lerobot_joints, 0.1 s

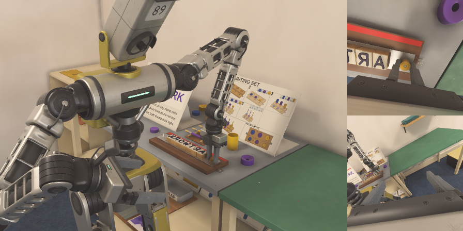R joints 23 46 0 115 -67 84 -32, 388 -172 1141, 10 92 -38, 97 -18 -18, 110. L joints 8 112 -102 134 -8 -22 3, 24 415 842, 0 -1 -100, 100 1 0, 26. Torso joints 479. Base. Camera 974 -579 1579, -72 59 -37, 64 77 0
{"right_j1.pos": 22.5, "right_j2.pos": 46.2, "right_j3.pos": 0.3, "right_j4.pos": 115.2, "right_j5.pos": -67.4, "right_j6.pos": 83.7, "right_j7.pos": -32.3, "right_grip.pos": 100, "left_j1.pos": 8.4, "left_j2.pos": 112.0, "left_j3.pos": -102.4, "left_j4.pos": 133.7, "left_j5.pos": -8.1, "left_j6.pos": -21.7, "left_j7.pos": 3.3, "left_grip.pos": 23, "t1.pos": 479.3, "forward.pos": 0.0, "left.pos": 0.0, "turn_left.pos": 0.0}

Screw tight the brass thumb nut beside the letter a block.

{"right_j1.pos": 22.6, "right_j2.pos": 46.2, "right_j3.pos": 0.3, "right_j4.pos": 115.1, "right_j5.pos": -67.4, "right_j6.pos": 83.7, "right_j7.pos": -32.3, "right_grip.pos": 100, "left_j1.pos": 2.3, "left_j2.pos": 111.6, "left_j3.pos": -97.6, "left_j4.pos": 133.7, "left_j5.pos": -12.3, "left_j6.pos": -22.2, "left_j7.pos": -8.2, "left_grip.pos": 0, "t1.pos": 479.3, "forward.pos": -0.1, "left.pos": 0.0, "turn_left.pos": 0.0}
